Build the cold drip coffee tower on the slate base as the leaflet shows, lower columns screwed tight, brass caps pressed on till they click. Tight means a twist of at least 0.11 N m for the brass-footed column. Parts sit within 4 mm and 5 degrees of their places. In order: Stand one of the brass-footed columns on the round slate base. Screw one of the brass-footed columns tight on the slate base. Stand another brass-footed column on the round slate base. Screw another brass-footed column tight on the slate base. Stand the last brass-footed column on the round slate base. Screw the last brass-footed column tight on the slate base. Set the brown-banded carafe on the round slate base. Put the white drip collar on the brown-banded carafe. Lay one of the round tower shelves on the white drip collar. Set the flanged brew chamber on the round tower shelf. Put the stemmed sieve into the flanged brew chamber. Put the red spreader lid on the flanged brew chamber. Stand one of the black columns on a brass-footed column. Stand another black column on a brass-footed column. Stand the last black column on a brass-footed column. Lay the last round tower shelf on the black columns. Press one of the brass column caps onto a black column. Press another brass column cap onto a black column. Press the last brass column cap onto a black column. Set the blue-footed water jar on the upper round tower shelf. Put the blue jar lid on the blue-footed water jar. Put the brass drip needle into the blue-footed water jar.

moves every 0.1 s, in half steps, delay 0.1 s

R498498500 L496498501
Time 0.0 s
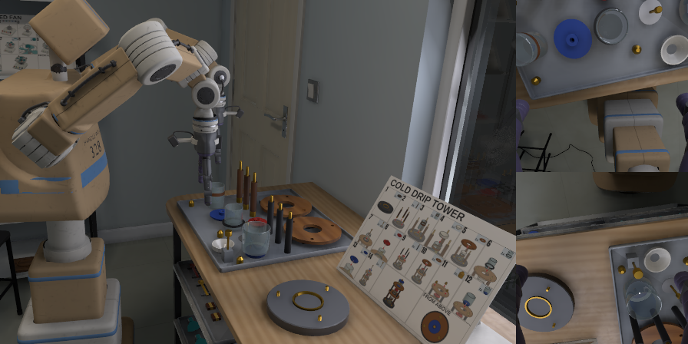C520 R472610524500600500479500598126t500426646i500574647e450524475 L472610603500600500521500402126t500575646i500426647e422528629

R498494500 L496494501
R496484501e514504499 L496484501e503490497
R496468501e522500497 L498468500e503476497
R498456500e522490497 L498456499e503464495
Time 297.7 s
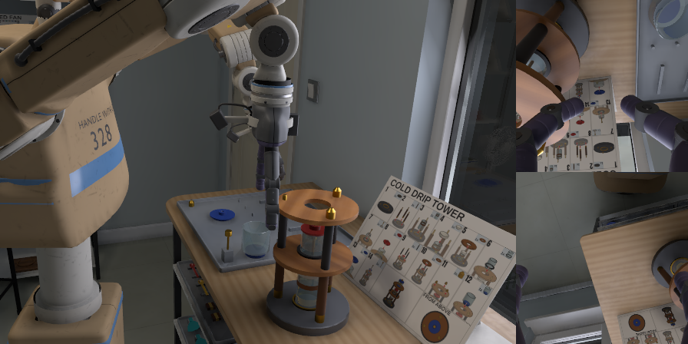C520 R507571416500600500490500600126t500426646i500574647e483496369 L515597525533594510467502595032t500525646i500476646e467505557

L446542593502468500500
L443544591502468500500e471540560
L443544591502468500500e466550564
L444544593502468500500
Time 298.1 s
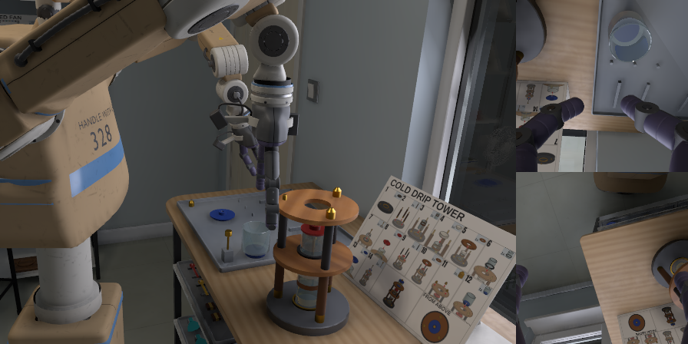C520 R507571417500600500490500600126t500426646i500574647e483496369 L502608547530594518444502583032t500525646i500476646e459513573

L444544593502468500500
L445544589504468499500
L443544591504468499500e442552553
L447542590504468499500e439550547
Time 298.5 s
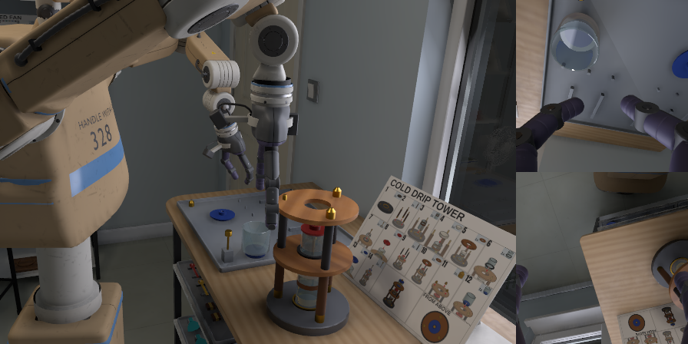C520 R506571417500600500490500600126t500426646i500574647e483496369 L491618566525593526427501569032t500525646i500476646e448523584

L444544593502468500500e430554545
L445544589501468498500e431550539
L445542589503470497500e431544531
L445542591504468499500e434540524
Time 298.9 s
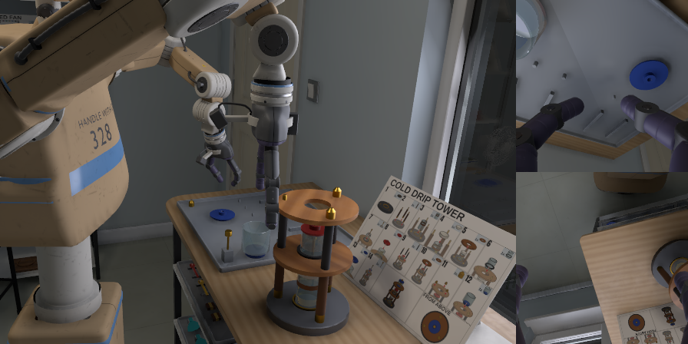C520 R506571417500600500490500600126t500426646i500574647e483496369 L480627586519593532414501550032t500525646i500476646e432533593

L445542591504468499500
L445540591504468499500
L445544591504468499500
L447542589503470497500
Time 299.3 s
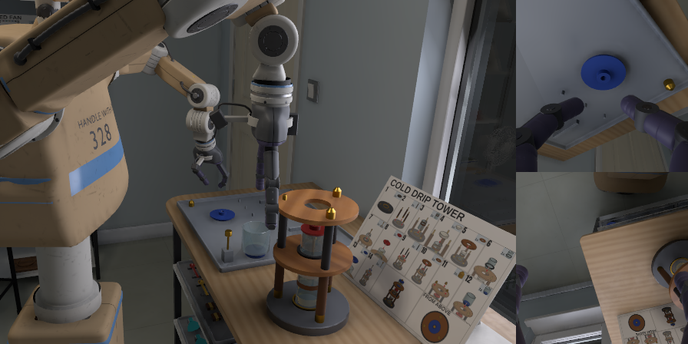C520 R506571417500600500490500600126t500426646i500574647e483496369 L470636603512592537405500532032t500525646i500476646e423537595

L447542589503470497500
L445542591502470500500
L447542589502470500500
L449542588504468499500
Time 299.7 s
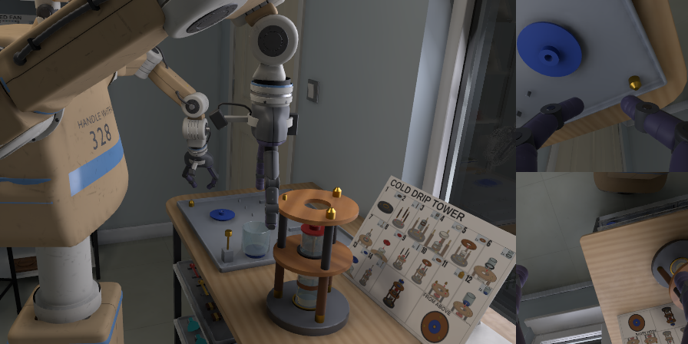C520 R506571417500600500490500600126t500426646i500574647e483496369 L459645623504592540401500510032t500525646i500476646e418540596

L449544588504468499500
L459544569501476498500e529538491
L473548543501486498500e528544487
L488538517502494500500
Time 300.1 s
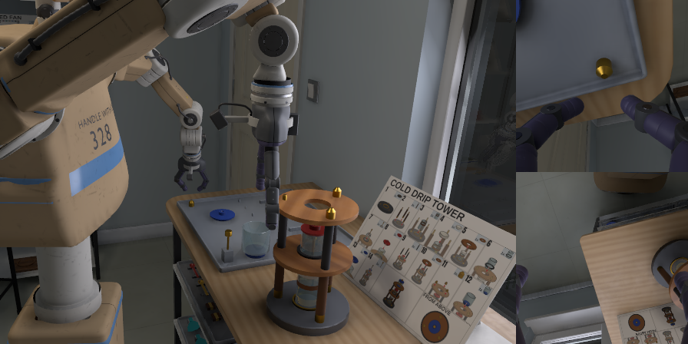C520 R507571417500600500490500600126t500426646i500574647e483496369 L449655639496591541400500491032t500525646i500476646e422545595

hold
L499502496
hold
hold
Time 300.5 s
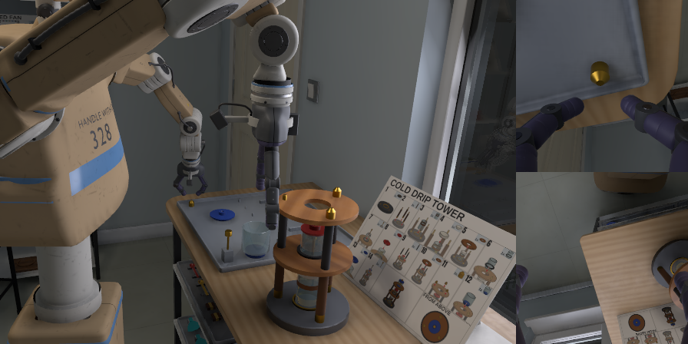C520 R507571417500600500490500600126t500426646i500574647e483496368 L448660641495591542401500489032t500525646i500476646e425550593

L499514496
L499530494
L499536494
L499530496t500496500i500504500
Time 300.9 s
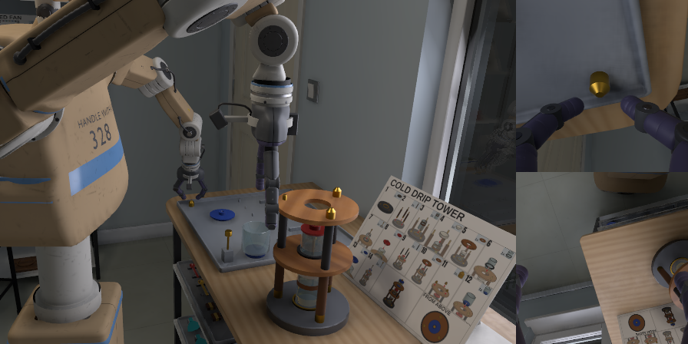C520 R506571417500600500490500600126t500426646i500574647e483496369 L448664640495591542401500489032t500525646i500476646e427553592

L497518497
hold
L498498499t500496500i500504500
Li500504501
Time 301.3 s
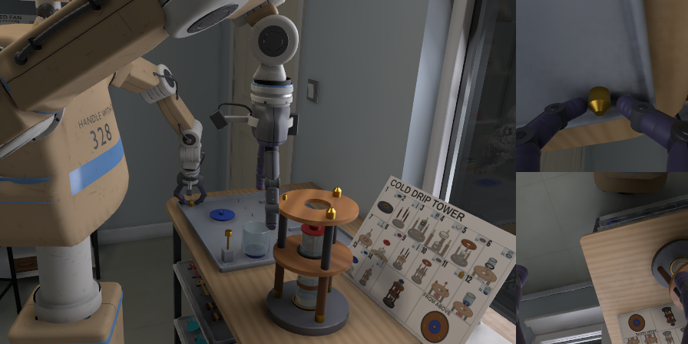C520 R506571417500600500490500600126t500426646i500574647e483496369 L448668640495591542401500489024t500520645i500480646e429557590

Lt500496501
Lt500496500i500505500
Lt500496500i500506499
Lt500499500i500502499
L499494496t500490496i500516493
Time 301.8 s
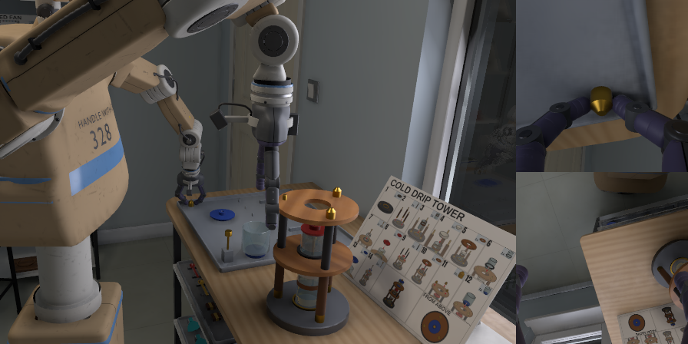C520 R507571417500600500490500600126t500426646i500574647e483496369 L448668640495591542401500489017t500516646i500483647e429557590

L499494494t500480490i500530484
Lt500473485i500538477
hold
hold
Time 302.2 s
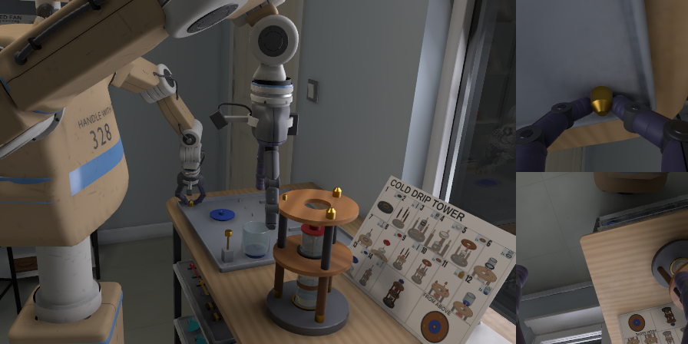C520 R506571417500600500490500600126t500426646i500574647e483496369 L449668640495591542401500489012t500514645i500486646e429557590

L501468494t500475487
L503440487500504500500
L514424462500514498500
L526426436500526500500
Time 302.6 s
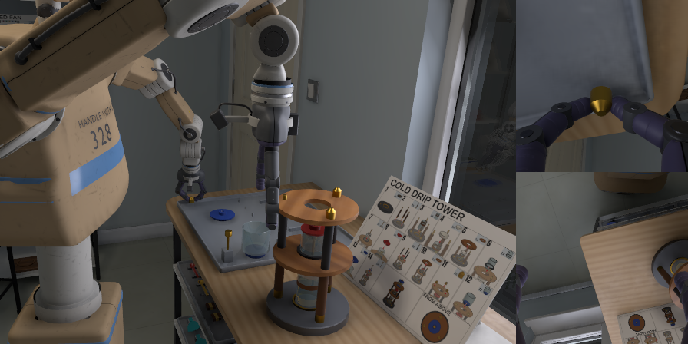C520 R507571417500600500490500600126t500426646i500574647e483496369 L449663639496591542401500490012t500514645i500486646e426552592

L536436418500534500500
L543446410500538500500
L544452406500540500500
L544454406500540500500
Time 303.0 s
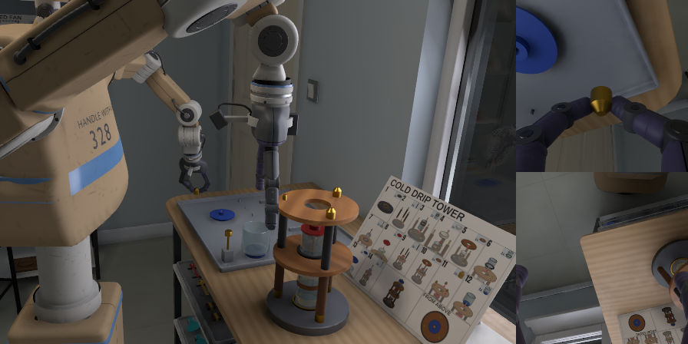C520 R506571417500600500490500600126t500426646i500574647e483496369 L456650624506591542401501512012t500514645i500486646e417543596

L544454407498540500500
L544454407498540500500
L542454408500538502500
L544452406500538500500e534492496
